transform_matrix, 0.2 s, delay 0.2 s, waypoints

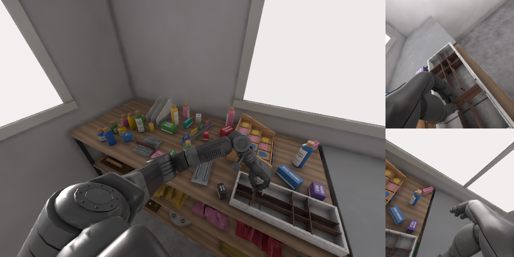R 572 -165 448, 0 0 -100, 100 0 0, 96, tips 15 -12 123, 21 106 124, 4 106 125, -13 107 122, -28 104 102. L 487 92 89, 0 -3 -100, -24 97 -3, 0, tips 15 -41 124, 23 -55 125, 8 -54 126, -10 -43 56, -22 -42 51. Base. Head 42 36. Camera 65 58 642, 59 54 -60, 67 -74 -1
right matrix: 0.000 1.000 0.000 0.572 1.000 0.000 0.002 -0.165 0.002 0.000 -1.000 0.448; gripper: 0.096; thumb: 0.015 -0.012 0.123; index: 0.021 0.106 0.124; middle: 0.004 0.106 0.125; ring: -0.013 0.107 0.122; little: -0.028 0.104 0.102
left matrix: -0.970 -0.243 -0.002 0.487 -0.243 0.970 -0.029 0.092 0.009 -0.027 -1.000 0.089; gripper: 0.000; thumb: 0.015 -0.041 0.124; index: 0.023 -0.055 0.125; middle: 0.008 -0.054 0.126; ring: -0.010 -0.043 0.056; little: -0.022 -0.042 0.051
base: 0.000 0.000 0.000
head: 0.732 0.630

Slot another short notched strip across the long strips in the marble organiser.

right matrix: 0.000 1.000 -0.001 0.572 1.000 0.000 0.000 -0.165 0.000 -0.001 -1.000 0.447
left matrix: -0.976 -0.212 0.043 0.483 -0.215 0.975 -0.065 0.096 -0.028 -0.072 -0.997 0.089; thumb: 0.015 -0.061 0.115; index: 0.022 -0.045 0.121; middle: 0.005 -0.044 0.120; little: -0.021 -0.042 0.051
